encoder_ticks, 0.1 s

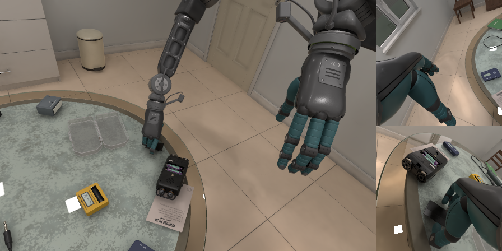R joints -19 63 -32 87 -64 12 105, 310 -416 0, 1 0 -100, 82 57 1, 29, tips 16 16 107, 16 77 107, 6 44 74, -10 41 66. L joints 103 3 -107 114 70 -97 138, 384 -59 379, 0 -1 -100, -89 -45 0, 96, tips 15 12 123, 21 -106 124, 4 -106 125, -13 -107 122. Torso joints 506. Camera 720 -44 620, -64 -39 -67, -63 76 16
1834,2766,1681,3040,1315,2183,3240,29,16,16,107,16,77,107,6,44,74,-10,41,66,3215,2078,830,3343,2842,944,3622,96,15,12,123,21,-106,124,4,-106,125,-13,-107,122,506

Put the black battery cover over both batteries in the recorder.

1838,2756,1681,3030,1315,2187,3232,29,16,16,107,16,77,107,6,44,74,-10,41,66,3216,2078,830,3344,2842,945,3622,96,15,12,123,21,-106,124,4,-106,125,-13,-107,122,506
